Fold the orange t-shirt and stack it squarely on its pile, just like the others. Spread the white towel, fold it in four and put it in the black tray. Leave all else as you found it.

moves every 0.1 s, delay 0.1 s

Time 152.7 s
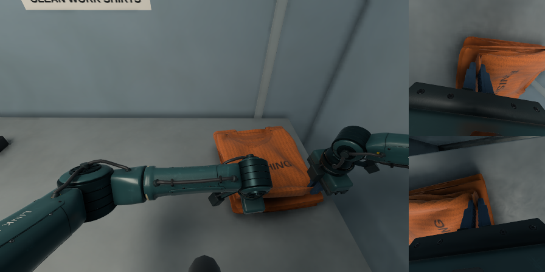C541 R582626339501599516512516402007e622541277 L532626333512591541489461591007e450576303 E500540

hold
R500501500499500500523 L500501500499500500524
hold
hold
hold
hold
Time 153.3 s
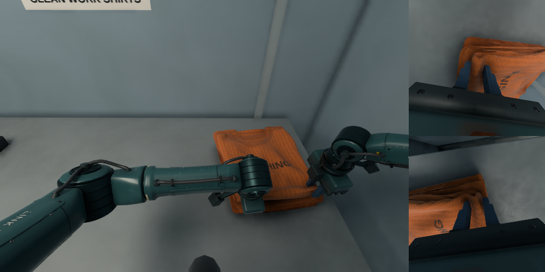C541 R582627339501599515512515402029e622541277 L532627333512591540489461591030e450576303 E500540

R500499498 L501500498
R501499494498499499500 L501500495498500499500
R502498491496499499500 L502498491496501499500
R502496489494500499500 L501496489496501499500
R502495488493500499500 L502495487497500500500
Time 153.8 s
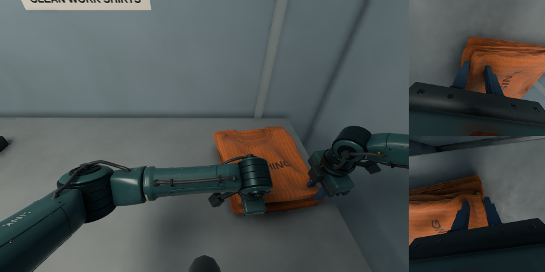C540 R582626337502599512513512402030e623540277 L532626331513592537489464593031e449577303 E500540

R501495486493500499500 L501495486497500500500
R501493486494500499500 L502493486497500500500
R500491488495500499500 L500491488498500500500
R500488491495500500500 L500487491
R499486493496500500500 L498486494499500500500
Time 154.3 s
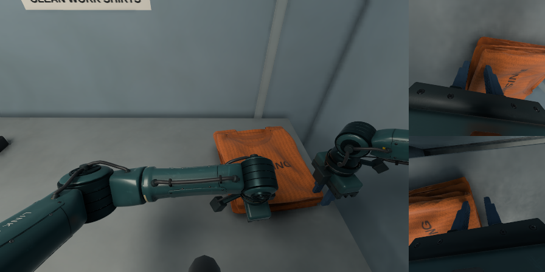C541 R582623330504600501513501401030e623539276 L533623324514594533489469594031e450577303 E500540

R498485496497500500500 L498485496498500500500
R497486499 L497486498498500500500
R496487500 L496487500498500500500
R494487500501500501500 L494488501498499501500
R492487501 L492487501498499501500
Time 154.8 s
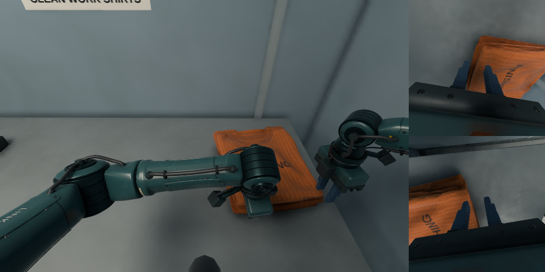C541 R581615328503600497513496401030e624537275 L531615323514594530489471595031e449575304 E500540

R490488501501500501500 L491488500498500501500
R488489501 L489488501498500501500
R488489502501500501500 L487488502498500501500
R488490502 L487490502498500501500
R488491502500500501500 L488491502498500500500
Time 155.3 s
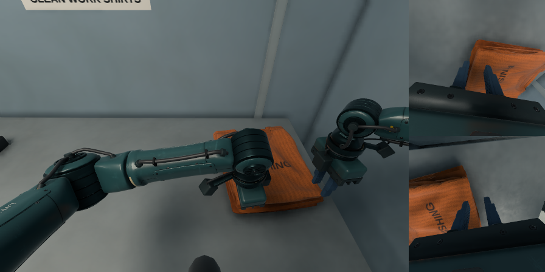C541 R576609329502600499513499401030e623535276 L526609323512596527489475596031e445572305 E500540

R490493502500500501500e496494505 L490493502
R492495502 L493495502499500500500
R495497501 L496497501
hold
hold
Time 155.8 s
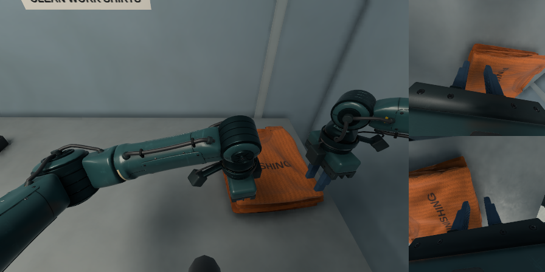C541 R571605330501600499513499401030e621533278 L521605324512596524489477597031e441570306 E500540

L499501500500499501500
L492500499
L483499497499498500500
L473497494498497500500
L466497492497496501500
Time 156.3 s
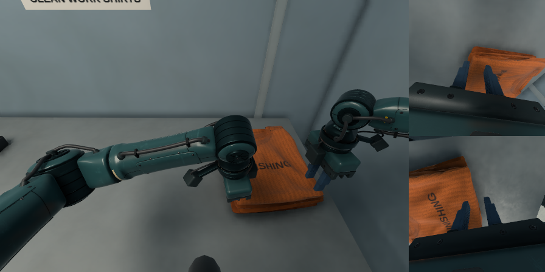C541 R571605330501600499513499401030e621533278 L518605323511596524487477597031e438571306 E500540

L461496491497495501500e465497495
L458497491497495501500e459487496
L456496491496495501500e458485494
L456496490496495501500
L456496490496495501500
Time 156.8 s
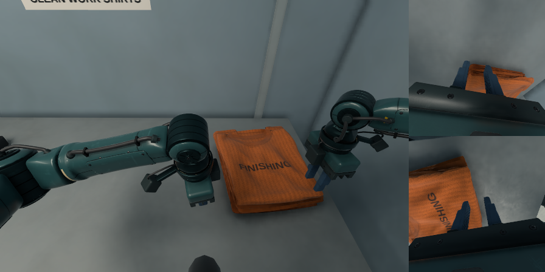C541 R571606330500600499513499401030e621533278 L497604319508598520479482596031e419568303 E500540

L456496490496495501500
L457496491497495501500
L457496491497495501500
L456496491496495501500
L456496491496495501500
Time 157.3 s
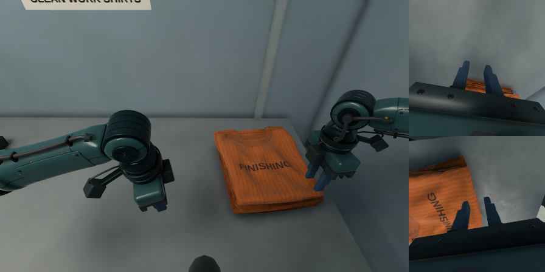C541 R571605330500600499513499401030e621533278 L474601314505599515471487595031e399566293 E500540

L457497491497495502500
L457496491497495502500
L457496490496495501500
L456496490496495501500
L456496491497495501500
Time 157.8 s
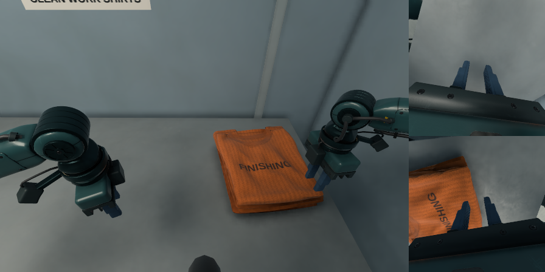C541 R571605330500600499513499401030e621533278 L451599309502600509462493592031e381560277 E500540

L457496491497495501500
L457496490497495501500
L457496491497495501500
L461497492497495501500
L468497494497496501500
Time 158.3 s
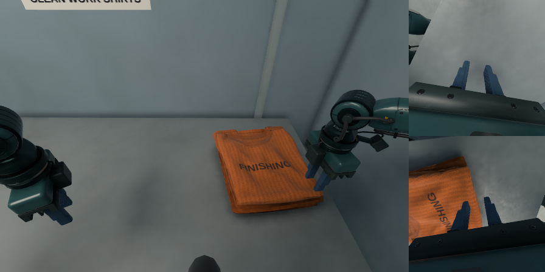C541 R571605330500600499513499401030e621533278 L428597304500600503454497589031e369550255 E500540

L476497495498497501500
L483498496
L491499498499499500500
hold
hold
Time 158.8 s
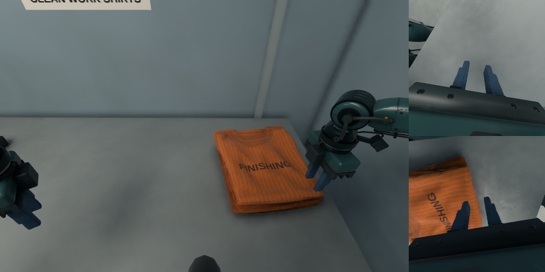C540 R571605330501600499513499401030e621533278 L416596302500600500450500587031e366544245 E500540

hold
hold
hold
B500502500
B499504500
L499501500 B499506500
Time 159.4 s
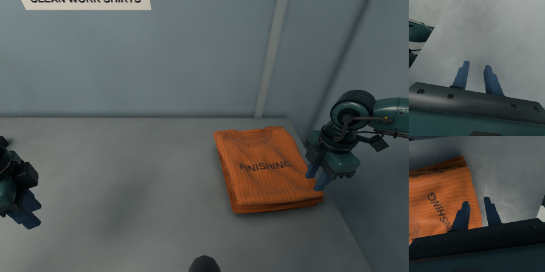C541 R571606330500600499513499401030e621533278 L416596302499600500450500587031e366544246 E500540

B499507500
B498508500
B498510500
B498511500
B498513500
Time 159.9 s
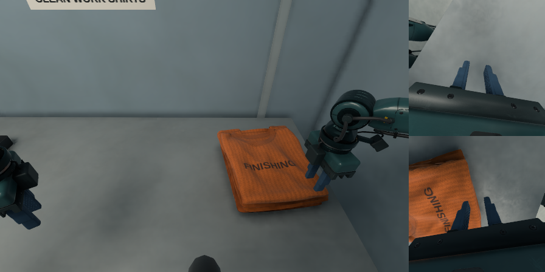C540 R571605330500600499513499401030e622533278 L416596302499600500450500587031e367544246 E500540

B497514500
B497516500
B497517500
B497518500
B496519500
